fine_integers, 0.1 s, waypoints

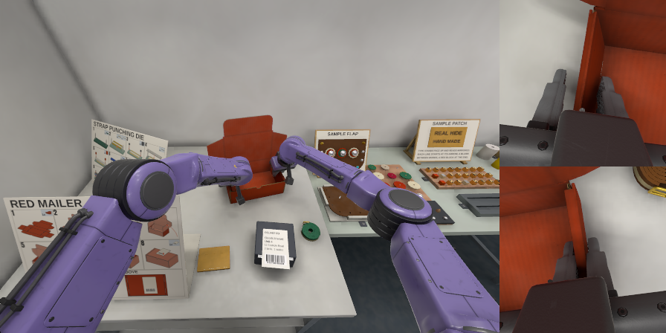R 728 -143 50, 40 11 -91, 25 -97 -1, 13. L 678 74 42, 52 28 -81, 23 -96 -18, 38. Base. Head -2 42. Camera 132 -3 629, 74 -3 -67, -4 -100 0
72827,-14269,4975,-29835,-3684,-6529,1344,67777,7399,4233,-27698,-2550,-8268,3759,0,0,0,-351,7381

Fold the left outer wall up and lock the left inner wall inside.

73074,-15408,4790,-29930,-3787,-6427,811,67853,8271,3881,-27452,-2530,-8038,3504,-3,0,-9,-393,7386
